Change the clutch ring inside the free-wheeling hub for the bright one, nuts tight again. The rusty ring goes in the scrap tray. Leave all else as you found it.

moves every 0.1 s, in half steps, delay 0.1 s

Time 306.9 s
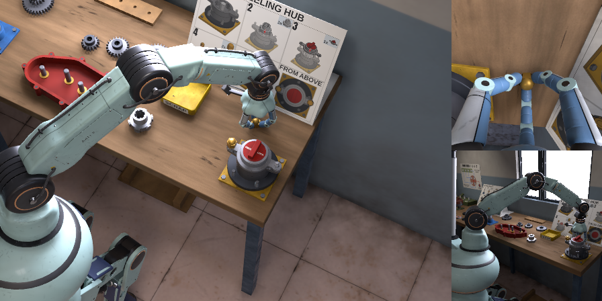C562 R528954512500600500577500563019t500482646i516508646m485508646e460846480

R500478500
R498464499501504498500i502501500m497501500
R497458497509526487500t500499500i502501500m498502500
R494460495518552476500t500499500i502501500
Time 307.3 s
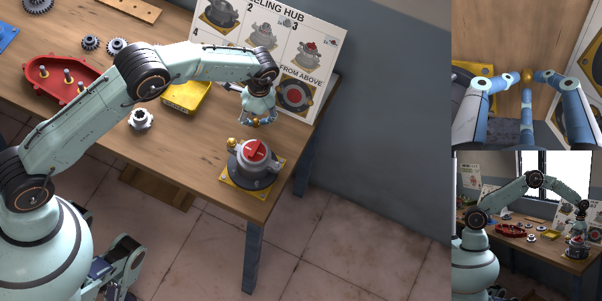C562 R528948512502600501580498560026t500479646i519510646m482510646e458844480

R491456489525576474500t500498500i501501500
R489450485530592478500m499501500
R485450481533598486500i500501500
R481454476536600492500
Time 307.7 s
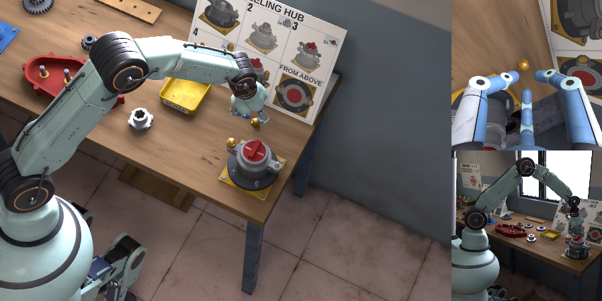C562 R527938509524596513597476502029t500477646i520511646m481511646e448828475

R481458470538600499500
R478460467537602506500
R476462466535600512500
R476466463534600516500
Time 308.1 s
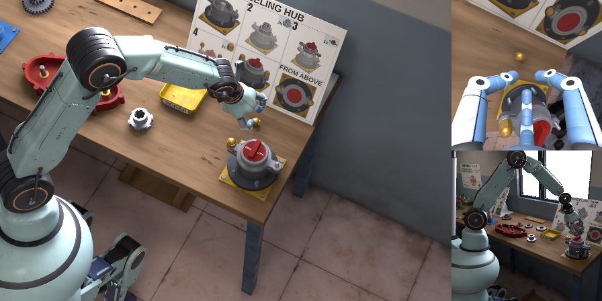C562 R523929503535592517570486430030t500477646i520511646m480512646e438816469

R476470460531600522500
R476474458527602527500
R476478458522604533500
R474484456518604534500
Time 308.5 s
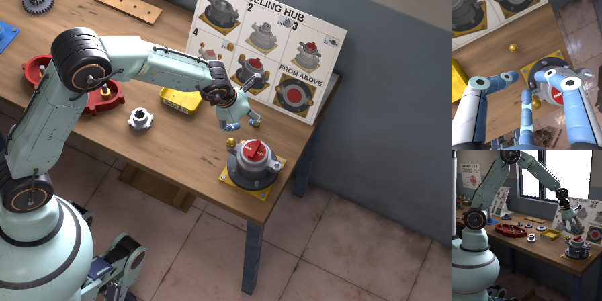C562 R517922494530594513502513401030t500477646i520511646m480512646e432811465

R476492458511604533500
R477500459504604535500
R485512471498588536500
R493522483494566532500
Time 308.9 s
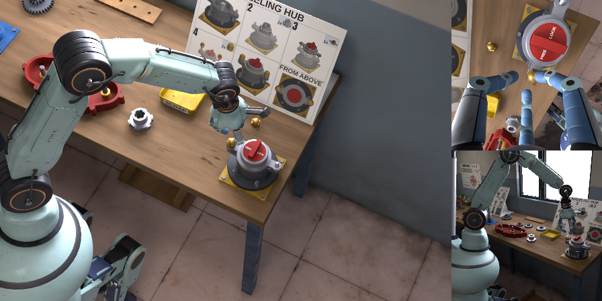C562 R512921485512599504431511429030t500477646i520512646m480512646e433811463

R498532493493540520500
R498536499
R499530502
R500520500
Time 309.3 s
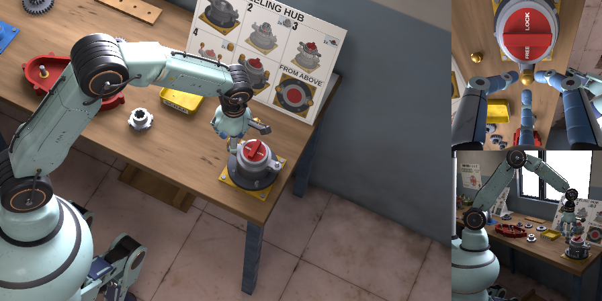C562 R511928483500600500415500448030t500477646i520512646m480512646e440816465

R500512500
R500506500
hold
hold
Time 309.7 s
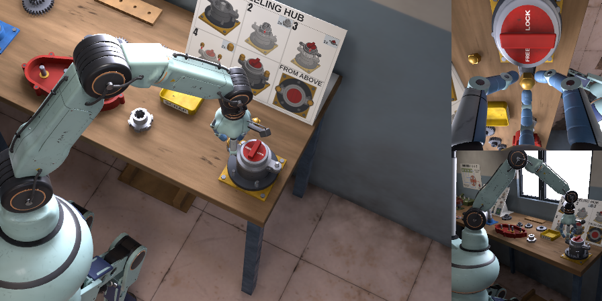C562 R511930483500600500415500447030t500477646i520512646m480512646e442817465

hold
R500500500500498500500t500510500i491494500m509495500
R500500500500496500500
Rt500503500i498499499m502499500
R500500500500498500500t500505497i490495494m508495495
R500502500500498500500t500514491i479488485m519489486
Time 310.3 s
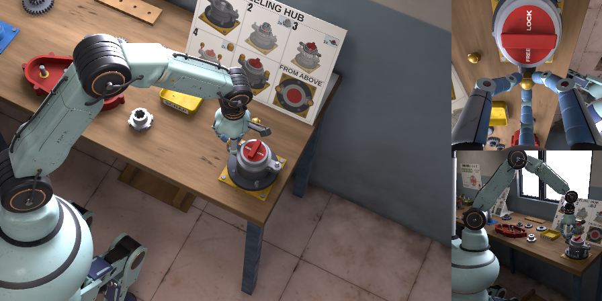C562 R511930483500600500416500446019t500483647i516509648m485509647e441817465

R500500500500496500500t500516491i478487485m521488486
R500498500500492500500
R500498500500488500500i479488487
R500498500500480500500
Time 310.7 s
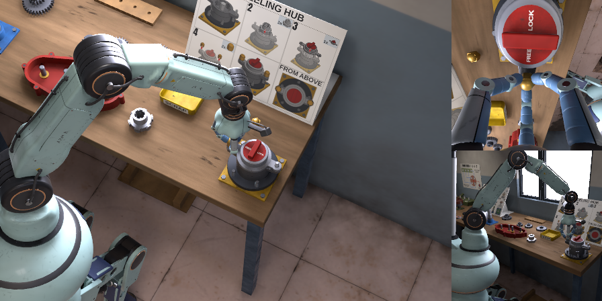C562 R511931483500600500418500443016t500484645i514508645m486508645e442817465

R500498500500470500500i480487487m520490488
R499498502502460501500
R499498502502450501500
R500498500500436500500
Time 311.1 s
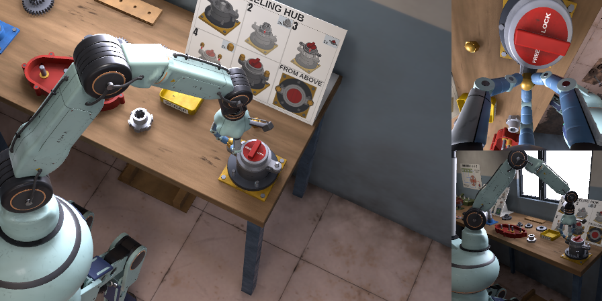C562 R511931483500600500432500427016t500484645i514508645m486508645e442817465

R500498500501424498500
R500498500502408501500t500516492i478487486m521489487
R502498501502394501500t500514492i480487487m520490488
R500500503502386501500t500517490i480483485m524489485
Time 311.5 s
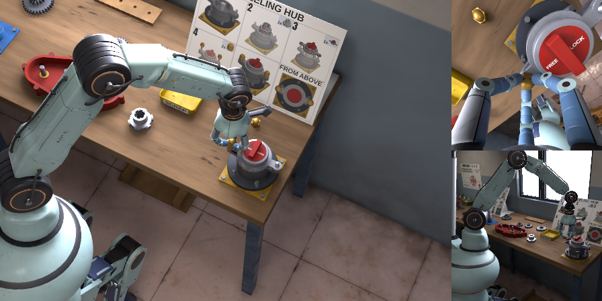C562 R511931483500600500483500402016t500484645i512510645m485507645e442817465

R499500502502384501500t500520488i481479483m529489481
R499502502500382503500t500522486i480476480m532489477
R499500502502382504500
R500500500503384503500
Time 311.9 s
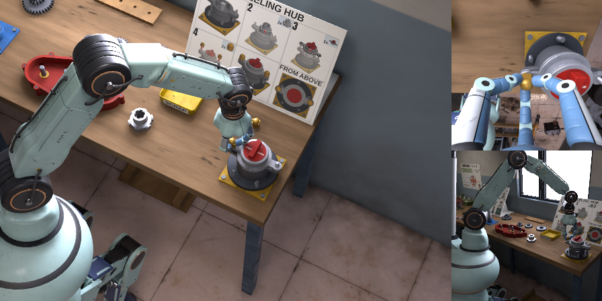C562 R511931483501600499563499422015t500484645i511511645m485506645e441817465

R500500500502384501500t500521487i478477480m531488478
R499498502500384500500
R499498502502384501500
R499500502502384501500
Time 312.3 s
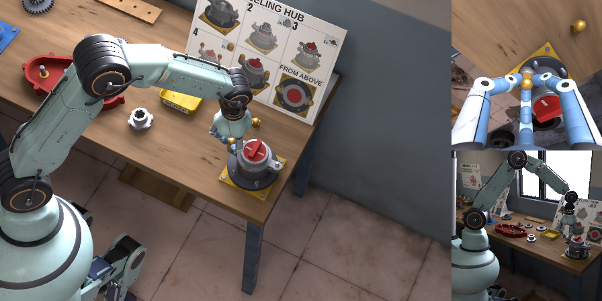C562 R511930483500600500600500497015t500484645i512510645m485507645e441817465

R499500502502384501500i478477481m530489479
R499500502500384500500
R500500500500384503500t499523486i479476480m531492479
R500500500500382503500
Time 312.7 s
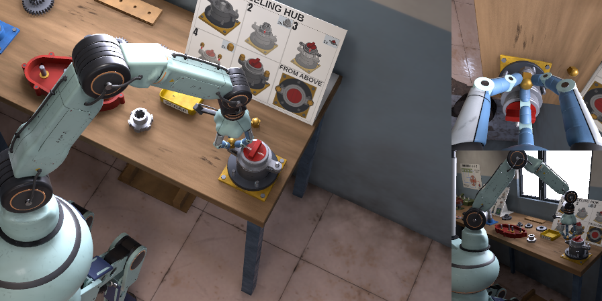C562 R511930483501600500567499574015t500484645i512509645m486506645e441817465

R499500502502392501500
R497500500500432500500i475479479m527488480
R497500500499476502500
hold
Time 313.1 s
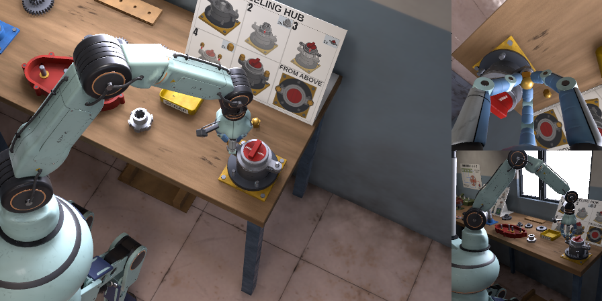C562 R511930483500600500502500600015t500484645i516506645m489508644e441817465

R497500500500500500500
Ri473481479m525487481
hold
Rt500518490i479485485m519489487
R497498500500504500500t500506497i492494496m507496496
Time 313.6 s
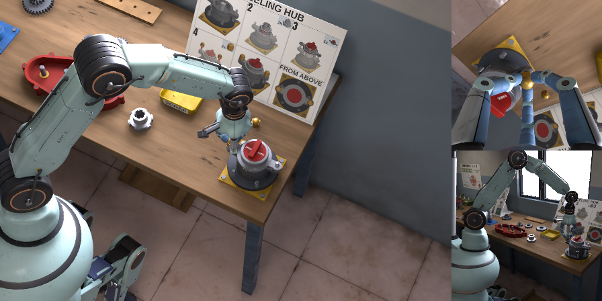C562 R511930483500600500499500600015t500484645i516506645m489508644e442817465

R497498500500506500500t500499500i501500500m499501500
R497494500500510500500t500497500i502501500m498502500
R497490500500522500500i503501500m498502500
R498492499500558500500i502501500
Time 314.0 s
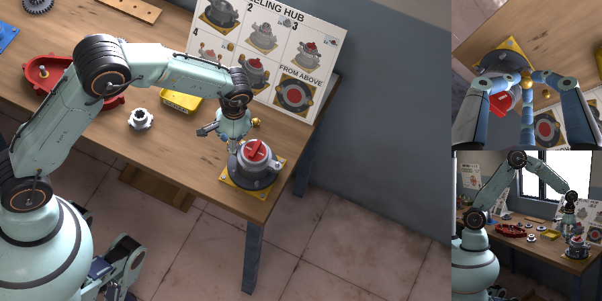C562 R511929484500600500504500600021t500480646i518507646m486510645e441817465

R500498500500592500500
R500502500500608500500i501502500m498501500
R500500500497610500500m498501500
R500500500497612500500m498500500
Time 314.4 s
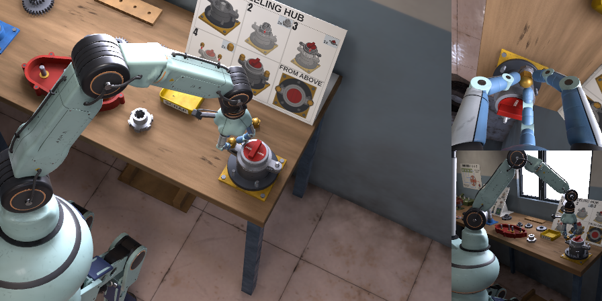C562 R511929484500600500566500575024t500480645i519508646m485511645e441816465

R500500500500612500500t500499500m498500500
R500500500500612500500t500498501i501502500m497500501
R498500499500612500500t500497501
R500500500498610499500i500502501m497501501
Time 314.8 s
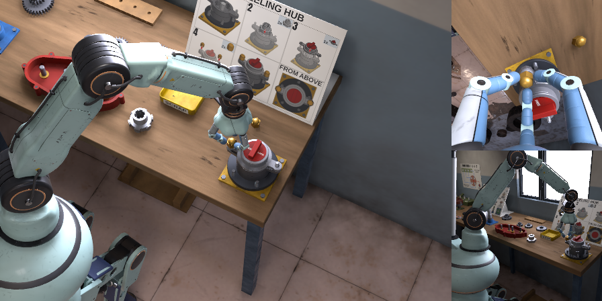C562 R511929484500600500600500501027t500479646i520510646m482511645e441817465

R500500500498612499500
R500500500500612500500
R500500500500612500500
R500500500498610499500
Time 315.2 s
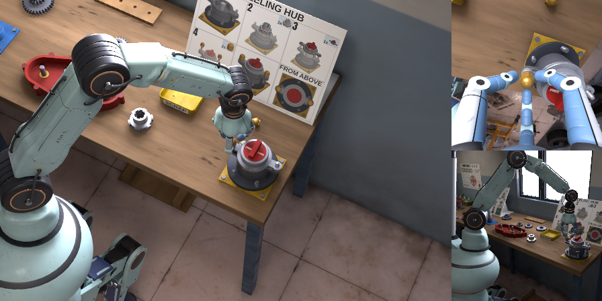C562 R511929484500600500568500426030t500477646i520511647m480512646e441816465

R500500500498610499500
R500500500500610500500
R500500500500612500500i501501500
R501502498498612499500
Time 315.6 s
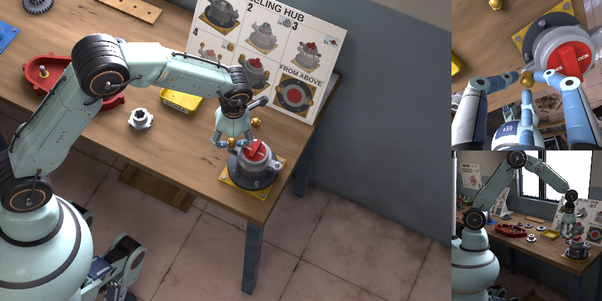C562 R511929484500600500491500400029t500477646i519510646m480512646e441816465

R500502500498610499500
R500506500500612500500
R500510500500604500500
R500508500499564502500
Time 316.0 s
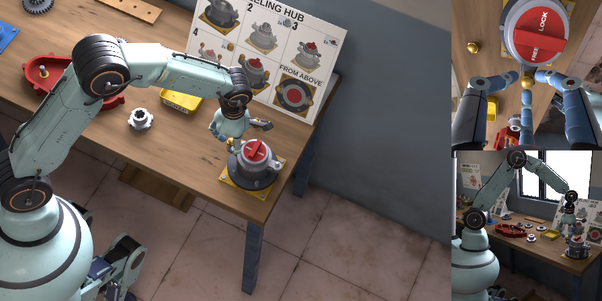C562 R511930483500600500421500439030t500477646i521512647m480512646e441817465

R500504500500522500500
R500500500
R500500500500500500500
hold
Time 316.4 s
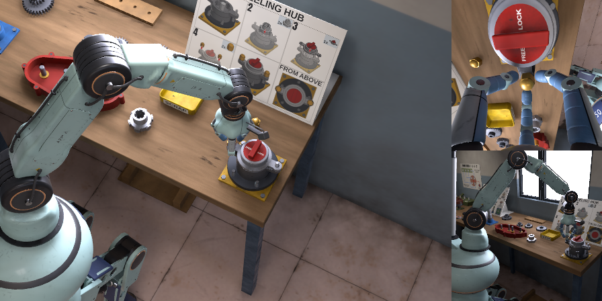C562 R511931483500600500411500455030t500477646i521512647m480512646e442817465

R500500500500496500500t500505501i494497500m504497501
R500498500500478500500t500511501i490494500m509494501
R500500500500462500500t500506500i495497500m505497500
R500500500500468500500t500506497i491495496m508495496
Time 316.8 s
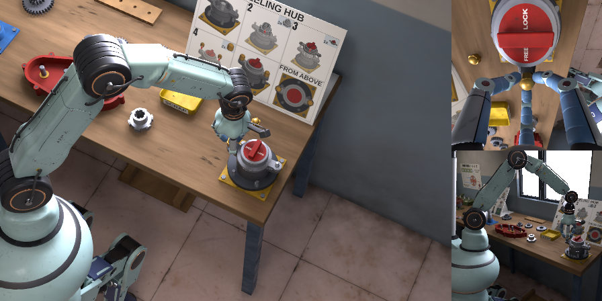C562 R511930483500600500416500446019t500483648i516509648m484509647e442817465

R500500500500478500500t500512493i483490489m516491490
R500500500500450500500t500515492i481488487m518490489
R500498500500410500500t500514493m518492490
R500498500500392500500t500514492i481487488m519491489
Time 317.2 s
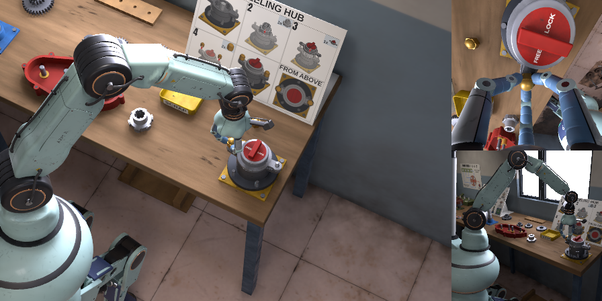C562 R511931483500600500440500420016t500484646i514509646m485507646e442817465

R500498500502390501500t500516491i479486486m521490487
R500498500502386501500t500515492i482486487m520491488
R499500502502384501500t500516491i483483486m523492486
R499500502502386501500t500519489i485479485m526492484
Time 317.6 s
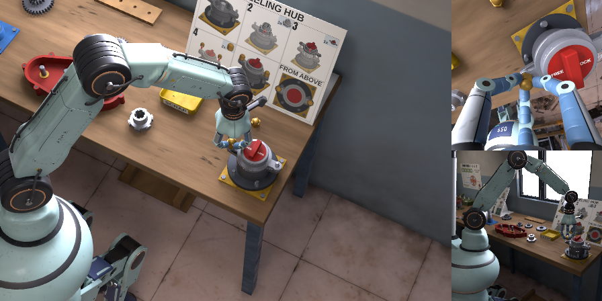C562 R511930483501600499518499402016t500484646i508513645m484505646e441817465

R499500502502386504500t500520489i485477485m528492483
R500500500502384504500
R500498500502384501500i482478484
R500498500502386501500
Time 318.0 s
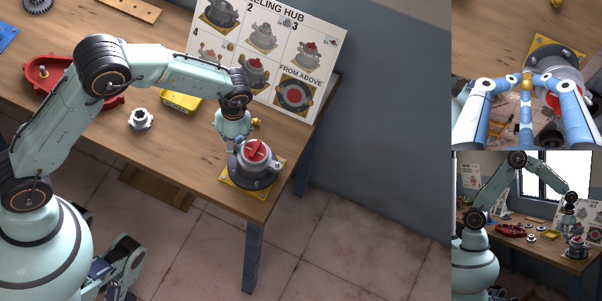C562 R511931483500600500586499450016t500484646i512511645m485506646e441817465

R500500503502388501500
R500500503502388501500
R499498502500388500500i482478484m526491483
R499498502500386500500
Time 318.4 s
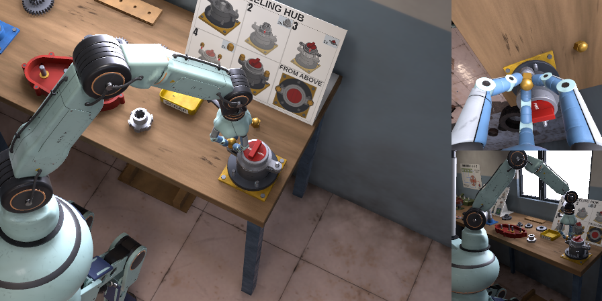C562 R511930483500600500595500531015t500484646i512510645m486506646e441817465

R499500502500388503500
R499500502500386503500i482477484m527494484
R499500502500384503500
R499500502502388501500
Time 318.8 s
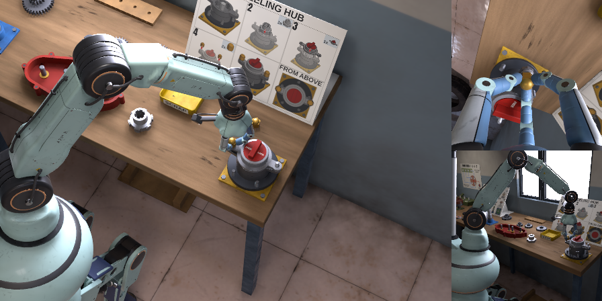C562 R511930483501600500540500592015t500483646i514508646m487507645e441817465

R499500502502386501500i480478483m524492485
R497500500502386501500
R497500500500386500500i478480483m522490486
R496500499500388500500
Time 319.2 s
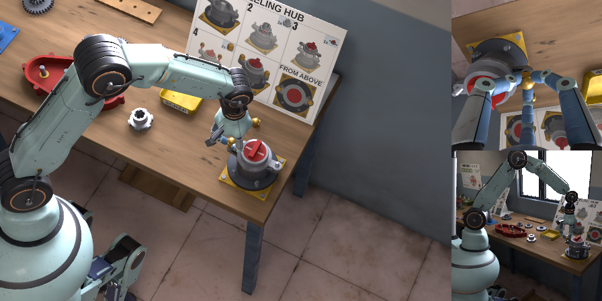C562 R511930484500600500457500590016t500484646i517506646m489509645e442817465

R497500497500394500500i476483483m520489487
R497500497500436500500
R498500499500478500500t500520488m519488486
R500500497i475484482
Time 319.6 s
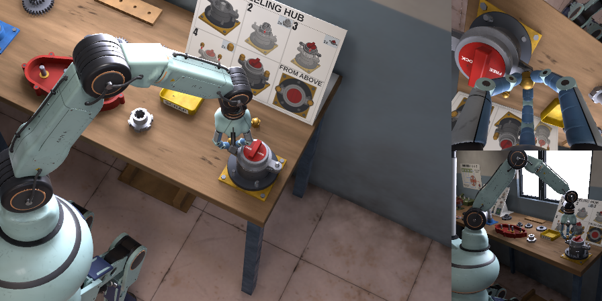C562 R511930484500600500413500550016t500484646i517505646m489509645e441817465

hold
Rt500515492i481488488m515491491
R500498497500502500500t500505498i493495497m505497497
R500498497500504500500t500499500i501500500m499500500
R500494497500510500500t500497500i503501500m498501500
R500492497500524500500t500496500i504502500m497502500
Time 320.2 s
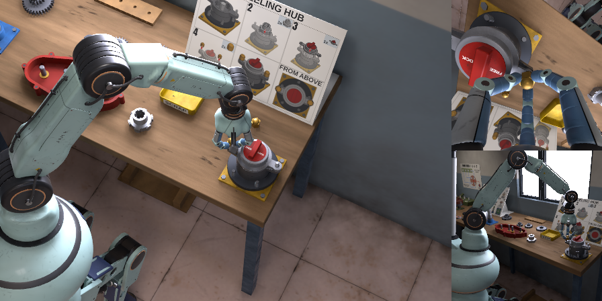C562 R511930484500600500414500551019t500482646i518506647m487510646e441817465

R500494500500560500500
R500498500500596500500i502501500
R500500500498612499500
R500500500497616500500
